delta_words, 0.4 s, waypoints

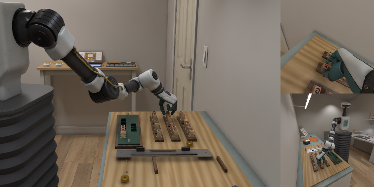R 145 495 1479, -1 98 20, 100 0 5, 14, tips 15 27 124, 15 67 125, 6 44 74, -10 40 66, -22 39 59. Base. Camera 546, 0 26 97, 100 -1 0

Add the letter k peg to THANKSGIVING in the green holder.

R right 0 tipaway 0 close 6t500504501i500494500m500500499r500500500l500500500 B500500500
